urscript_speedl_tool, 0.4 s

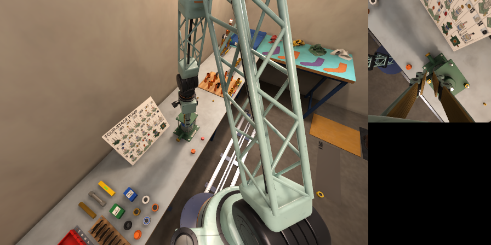R 18 745 530, 1 100 0, -21 0 98, 22. Base. Head -2 55. Camera 1761, 0 82 58, 100 0 0

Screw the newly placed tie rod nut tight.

speedl(in_tool([-0.093, -0.002, 0.001, 0.00, 0.01, 0.00]), a=5)
rq_move(223)
set_base([0.000, 0.000, 0.000])
set_head([0.00, 0.00])
